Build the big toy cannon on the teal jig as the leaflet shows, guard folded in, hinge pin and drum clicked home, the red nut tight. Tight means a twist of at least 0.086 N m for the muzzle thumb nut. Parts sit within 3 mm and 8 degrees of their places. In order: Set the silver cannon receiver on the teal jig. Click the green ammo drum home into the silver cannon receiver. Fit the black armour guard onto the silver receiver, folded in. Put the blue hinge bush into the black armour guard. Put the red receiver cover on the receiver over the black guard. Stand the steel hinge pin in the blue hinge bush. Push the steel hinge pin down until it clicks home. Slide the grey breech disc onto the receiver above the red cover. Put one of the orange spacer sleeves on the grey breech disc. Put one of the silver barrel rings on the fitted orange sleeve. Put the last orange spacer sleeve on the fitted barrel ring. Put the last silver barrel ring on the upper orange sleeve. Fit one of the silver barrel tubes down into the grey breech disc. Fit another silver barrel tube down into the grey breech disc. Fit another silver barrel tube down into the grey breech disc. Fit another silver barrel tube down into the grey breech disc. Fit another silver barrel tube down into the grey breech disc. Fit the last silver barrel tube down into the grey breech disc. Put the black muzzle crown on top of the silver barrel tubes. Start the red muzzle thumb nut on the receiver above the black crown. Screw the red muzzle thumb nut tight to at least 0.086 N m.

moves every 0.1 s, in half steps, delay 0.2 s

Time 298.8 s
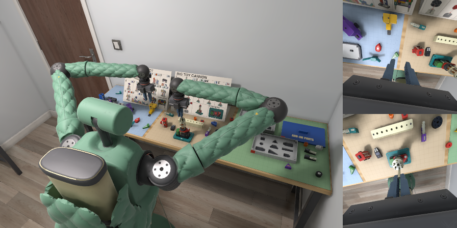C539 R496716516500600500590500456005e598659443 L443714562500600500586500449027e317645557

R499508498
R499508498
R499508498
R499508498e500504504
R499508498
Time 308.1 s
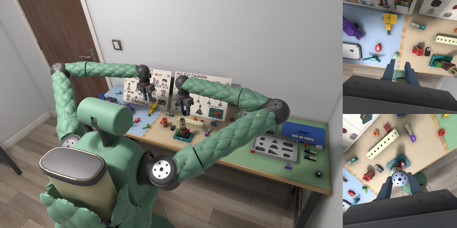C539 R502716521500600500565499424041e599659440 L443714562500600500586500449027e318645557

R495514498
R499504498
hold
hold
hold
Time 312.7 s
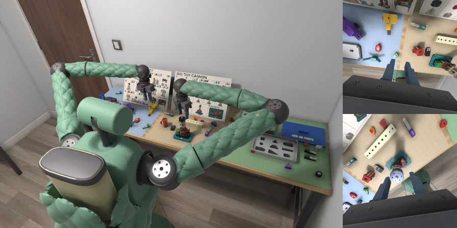C539 R502718518500600500560500420051e600661439 L443714562500600500586500449027e318645557

R584548462500492500500e531556419
R580552464499492498500e527554421
R582554463499490498495e523548417
R578552464502490499500
R582554463502492499497
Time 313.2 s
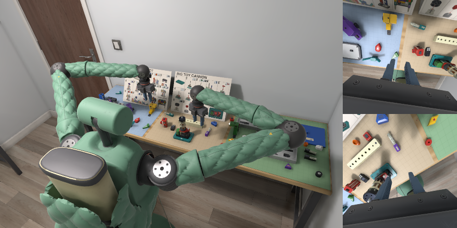C539 R524729508499600500566501425047e608673413 L443714562500600500586500449027e317645557

R580552464499492498500
R580552464499492498500
R571552468500492500500
R562552473500492500500
R542546481
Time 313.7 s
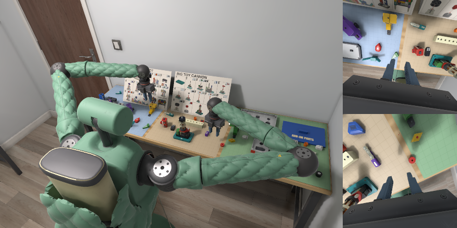C539 R547744497500600500573501431039e611686389 L443714562500600500586500449027e317645557

R520538490501498497500
R505524497
hold
R499498498
hold
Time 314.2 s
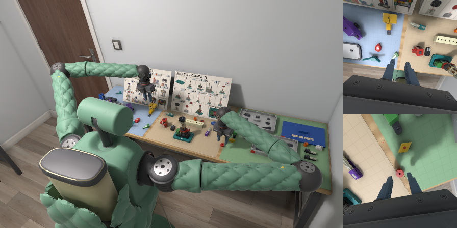C539 R557756493500600500575500434039e610692379 L443714562500600500586500449027e317645557

hold
R497502499e501494511
R498512501e499492516
R498520501e501498515
R498522501
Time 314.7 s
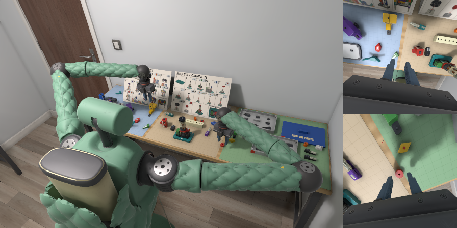C539 R557756493500600501575500434039e610691379 L443714562500600500586500449027e317645558

R497520499
R499518498
R497508499
R497500499
R497498499
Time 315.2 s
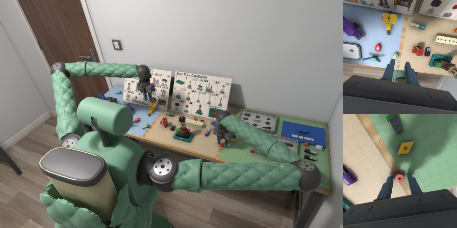C539 R557763493500600500575500434039e610692379 L443714562500600500586500449027e317645558

R497498499500500500480
hold
R499496498
hold
hold
R496480500
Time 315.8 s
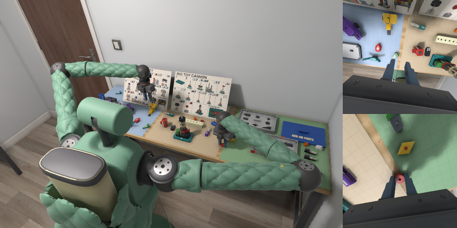C539 R557763493500600500575500434024e610692380 L443714562500600500586500449027e317645558

R492462502500498500494
R478444509500494500500
R458434515500490500500
R438430523499486498500
R423434530499482498500e501460585
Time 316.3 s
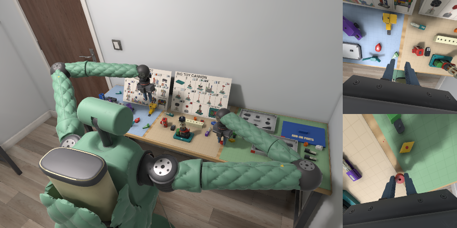C539 R555756494500600501577501436024e610690381 L443714562500600500586500449027e317645558

R414434535500478500500e495454597
R416436534498478501500e491454597
R415436532499480503500e485454598
R415436532501480502500
R414434533500480500500
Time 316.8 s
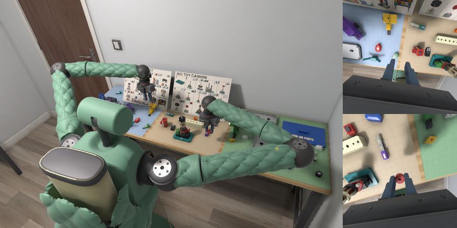C539 R536739503501600500587499450024e610680402 L443714562500600500586500449027e317645558

R416438534500480500500
R416438534500480500500e468454595
R416440534500478500500e464452592
R417448531501480502500e461458587
R424462527501482502500
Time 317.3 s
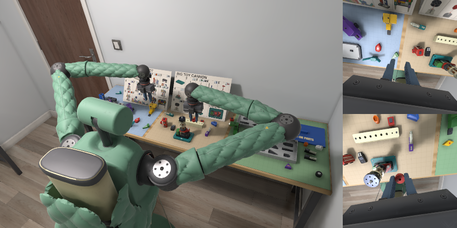C539 R513722513500600500594500467024e605667427 L443714562500600500586500449027e318645557

R447490520500488500500
R473518509500494500500
R492520502
R499508498
hold
